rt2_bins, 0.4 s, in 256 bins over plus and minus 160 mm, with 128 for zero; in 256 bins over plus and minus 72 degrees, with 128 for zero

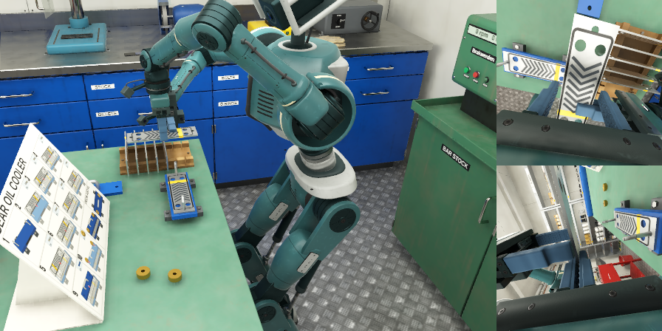R 367 -71 152, 0 100 1, 0 1 -100, 3. L 397 -57 164, -1 1 -100, 0 -100 -1, 66. Base. Camera 457 1102 750, -22 -82 -52, -97 25 2

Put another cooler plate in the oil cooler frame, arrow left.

0 128 128 128 128 128 128 254 128 128 127 128 128 128 138 128 128 128
